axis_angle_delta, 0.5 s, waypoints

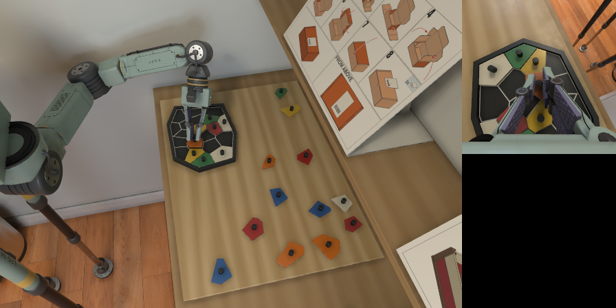R 644 109 59, -27 -52 -81, -89 46 0, 12. Base. Camera 542 -578 859, 19 58 -80, 95 -31 0

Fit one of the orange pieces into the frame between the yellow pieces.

position: 0.1 0.0 -1.0; rotation: -0.19 0.15 0.97 0.9; gripper: 2.2
base: 0.0 0.0 0.0
